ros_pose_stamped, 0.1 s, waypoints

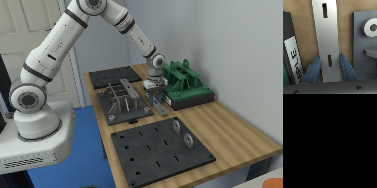R 578 130 4, 0 0 -100, -99 -14 0, 36. Base. Camera 337 -709 527, 17 86 -48, 98 -22 -3
pose: {position: {x: 0.5782, y: 0.1300, z: 0.0044}, orientation: {x: -0.755, y: 0.656, z: 0.001, w: 0.000}}
gripper: {position: 0.0357}
base: {forward: 0.0000, left: 0.0000, turn_left: 0.000}

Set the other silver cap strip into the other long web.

pose: {position: {x: 0.5782, y: 0.1300, z: 0.0184}, orientation: {x: -0.756, y: 0.655, z: -0.001, w: 0.001}}
gripper: {position: 0.0258}
base: {forward: -0.0001, left: 0.0000, turn_left: 0.000}
